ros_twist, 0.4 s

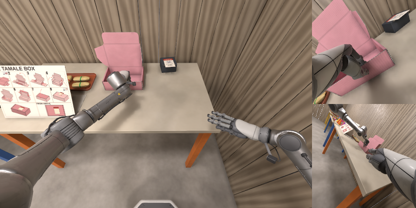R 459 -320 863, 26 34 -90, 54 72 43, 36, tips 31 105 101, 29 152 109, 5 162 115, -19 157 105. L 852 191 842, 30 0 -95, -95 -1 -30, 0, tips 17 -41 134, 25 -55 136, 6 -55 135, -11 -57 131. Base. Head 0 49. Camera 133 -1 1458, 66 0 -75, 1 -100 0

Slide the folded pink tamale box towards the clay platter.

right_twist: {linear: {x: 0.000, y: 0.000, z: 0.000}, angular: {x: 0.00, y: 0.00, z: 0.00}}
right_gripper: {position: 0.036}
right_thumb: {thumb_x: 0.000, thumb_y: 0.000, thumb_z: 0.000}
right_index: {index_x: 0.000, index_y: 0.000, index_z: 0.000}
right_middle: {middle_x: 0.000, middle_y: 0.000, middle_z: 0.000}
right_ring: {ring_x: 0.000, ring_y: 0.000, ring_z: 0.000}
left_twist: {linear: {x: 0.063, y: 0.038, z: 0.000}, angular: {x: 0.00, y: 0.00, z: 0.00}}
left_gripper: {position: 0.000}
left_thumb: {thumb_x: -0.003, thumb_y: 0.032, thumb_z: 0.015}
left_index: {index_x: 0.004, index_y: -0.021, index_z: 0.009}
left_middle: {middle_x: 0.000, middle_y: -0.007, middle_z: 0.006}
left_ring: {ring_x: 0.000, ring_y: -0.005, ring_z: 0.002}
cmd_vel: {linear: {x: 0.000, y: 0.000}, angular: {z: 0.000}}
head: {pan: 0.00, tilt: 0.00}
